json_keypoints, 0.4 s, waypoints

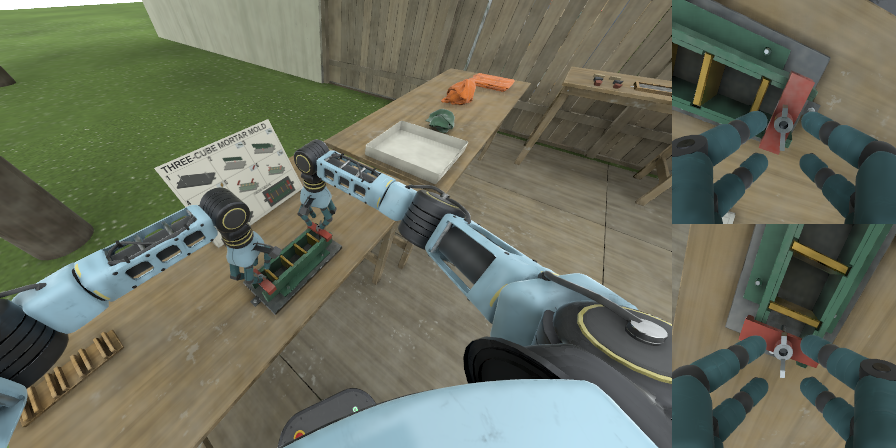R 593 -147 124, 0 0 -100, 61 79 0, 24, tips 19 -20 131, 19 20 131, -19 21 131, -19 -21 131. L 480 58 123, 0 0 -100, -79 61 0, 24, tips 19 20 131, 19 -20 131, -19 -21 131, -19 21 131. Base. Camera 126 -28 641, 62 -24 -75, -36 -93 0
{"right": {"points": [592.9, -147.6, 244.1, 579.1, -164.9, 124.1, 606.1, -130.0, 124.0], "thumb": [18.6, -20.4, 131.0], "index": [18.6, 20.0, 131.3], "middle": [-18.6, 20.7, 131.1], "ring": [-18.6, -20.6, 131.0]}, "left": {"points": [480.3, 57.7, 243.4, 462.5, 71.2, 123.5, 497.5, 44.2, 123.4], "thumb": [18.6, 20.3, 131.0], "index": [18.6, -20.1, 131.1], "middle": [-18.6, -20.6, 130.9], "ring": [-18.6, 20.6, 131.0]}, "base": [0.0, 0.0, 0.000]}

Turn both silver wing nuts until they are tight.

{"right": {"points": [593.0, -148.3, 220.4, 585.8, -158.9, 100.3, 599.9, -135.6, 100.5], "thumb": [18.6, -12.0, 131.0], "index": [18.6, 10.4, 131.3], "middle": [-18.6, 12.7, 131.1], "ring": [-18.6, -12.6, 131.0]}, "left": {"points": [480.8, 58.5, 219.6, 469.1, 65.6, 99.6, 493.7, 50.7, 99.7], "thumb": [18.6, 12.0, 131.0], "index": [18.6, -12.1, 131.2], "middle": [-18.6, -12.6, 130.9], "ring": [-18.6, 12.6, 131.0]}}
